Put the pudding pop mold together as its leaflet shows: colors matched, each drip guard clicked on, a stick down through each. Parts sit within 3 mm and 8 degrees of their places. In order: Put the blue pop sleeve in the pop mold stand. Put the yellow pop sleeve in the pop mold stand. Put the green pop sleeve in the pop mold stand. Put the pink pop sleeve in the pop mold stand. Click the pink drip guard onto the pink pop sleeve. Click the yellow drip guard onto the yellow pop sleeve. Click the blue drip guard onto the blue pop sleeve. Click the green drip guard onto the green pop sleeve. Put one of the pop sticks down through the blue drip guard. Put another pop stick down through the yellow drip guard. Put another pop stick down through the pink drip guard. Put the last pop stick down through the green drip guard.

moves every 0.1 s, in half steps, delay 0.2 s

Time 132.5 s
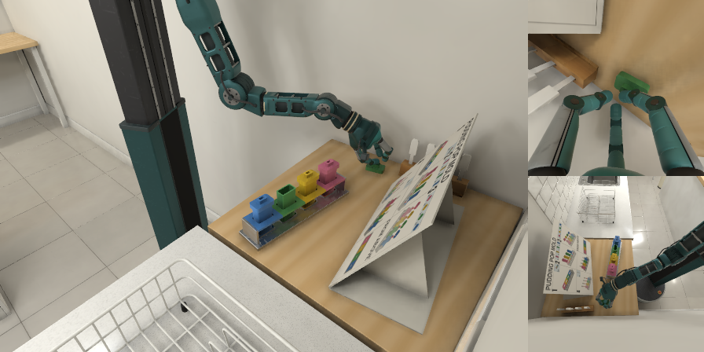C535 R580645479553583516435528571015t500485653i516509654m487507652e475597501

R498486494492524549500t500483500i510505498m485509501
R496494491492524549500t500482500i511507499m484509501
R494502492493522546500t500484500i512507499m485508500
R496504493493520543500
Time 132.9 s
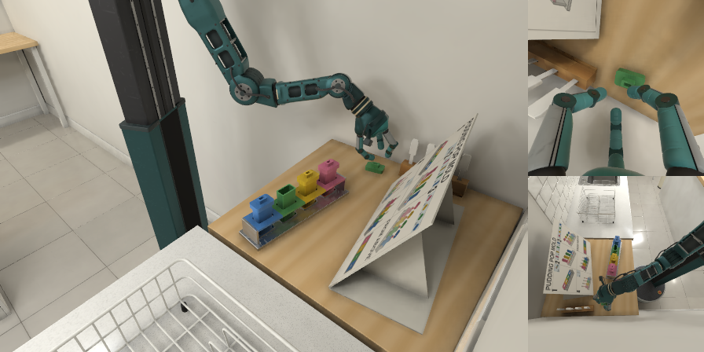C535 R579640478530595507439513578044t500469653i527516653m474515653e488591501

R494502495495516535500
R495500496495510525500t500499500i502501500
R496502498497506514500
hold
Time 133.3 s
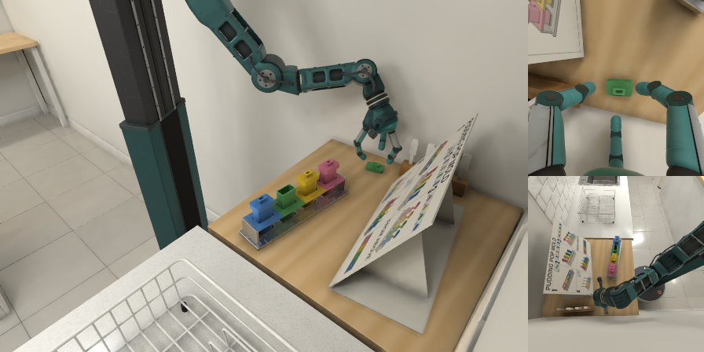C535 R577641476504600501448501586070t500457653i537521652m463522652e501583501

hold
hold
R499520498
R496540498
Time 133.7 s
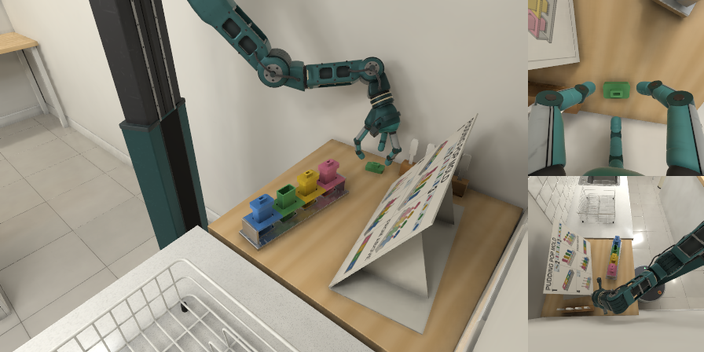C535 R576641476500600500450500586070t500457653i538522652m462522652e502582501

R496548498
R499540498
R500530500
R500520500
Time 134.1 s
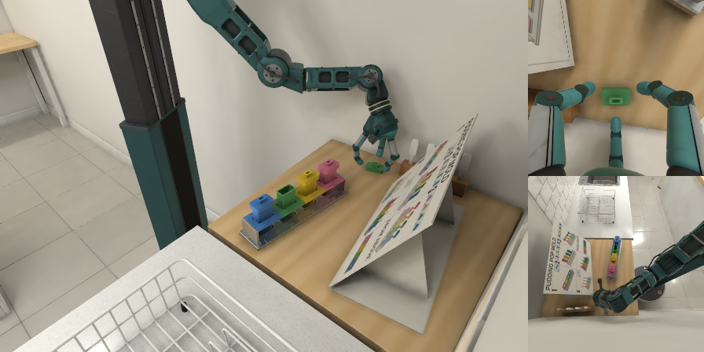C535 R576649476499600500450499586070t500457653i538522652m462522652e503581501

R500510500
R500504500
hold
Rt500503500i498499500m502499500
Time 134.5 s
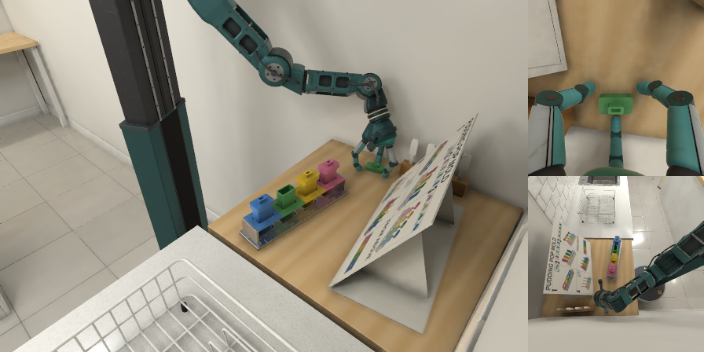C535 R576653476500600500450500586070t500457653i538522652m462522652e503581500

Rt500509500i493496500m507496500
Rt500512500i490494500m510494500
Rt500513500i490494500m510494500
Rt500513500i490494500m510494500
Rt500506500i490494500m510494500
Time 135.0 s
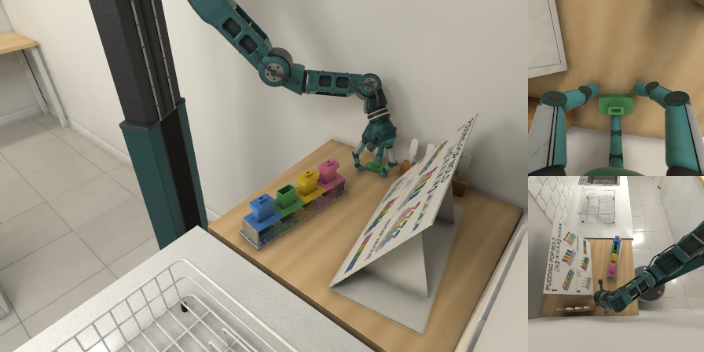C535 R576653476500600500450500586052t500467653i530518652m469518652e503581501

Rt500502498i496498498m505497498
Rt500507496i491495495m513493494
Rt500513494i485492492m519489490
Ri484492493m520488491
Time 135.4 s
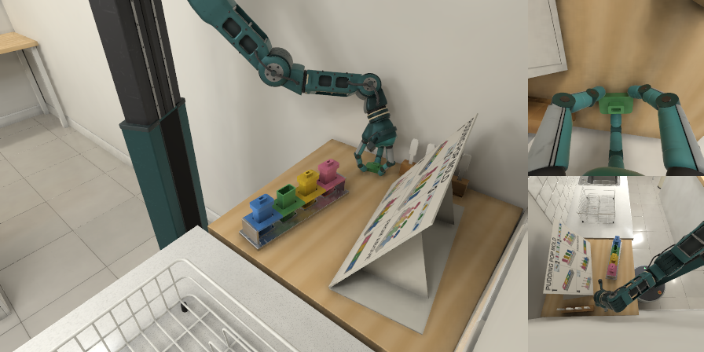C535 R576652476500600500450500586043t500472653i525515653m472516654e503581501

Ri489494496m521488491
Ri489494495m519489492
hold
hold
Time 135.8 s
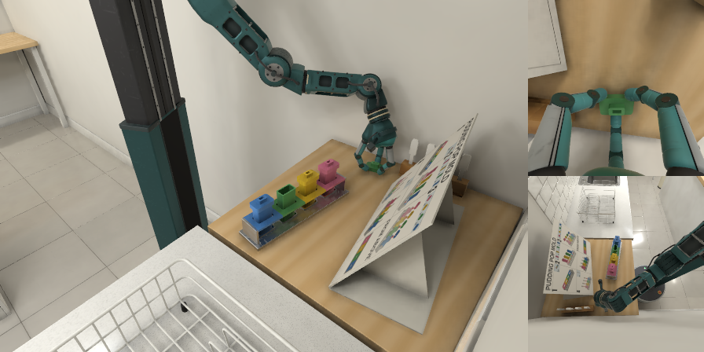C535 R576653476500600500450500586037t500476651i521512650m471517653e503581501

R497476499507514493500
R492454496516530482500
R480448492527550472500
R467454494534562468500
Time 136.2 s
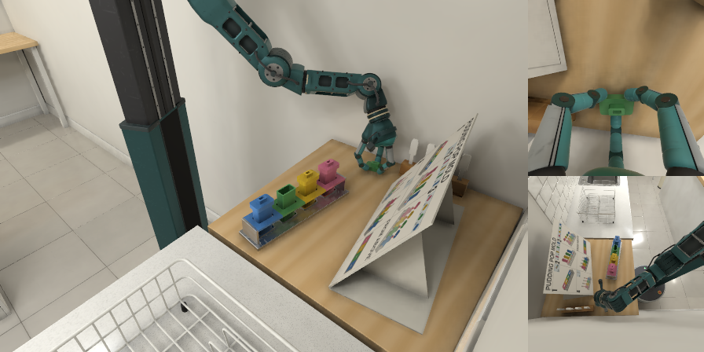C535 R576649476504600503455499589037t500476651i520512650m471517653e500584500

R460458491537568465500
R458460492537570465500
R457464493537572465500
R458464495536572468500
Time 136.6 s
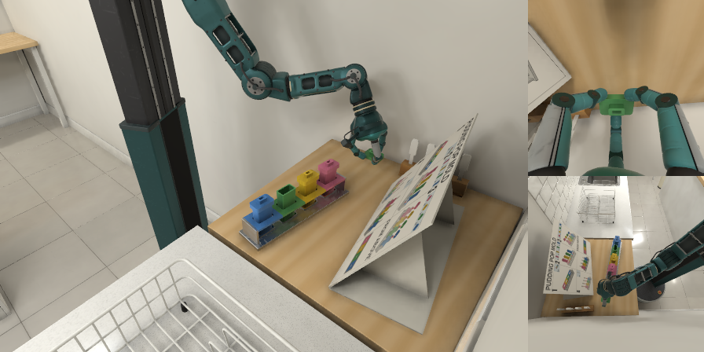C535 R570640475532593518495482598037t500476651i520512650m471517653e485592498

R458464495536570468500
R458462495535572469500
R456464496535572469500
R458462495535574469500
